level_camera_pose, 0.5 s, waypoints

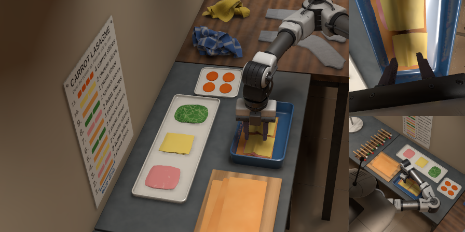R 143 1125 1222, 0 100 1, 98 0 -17, 42. Base. Camera 1980, -6 64 76, 100 9 0
R536781555500600501598500483042 B500500500

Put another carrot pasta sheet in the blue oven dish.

R534774547501600502598499521032
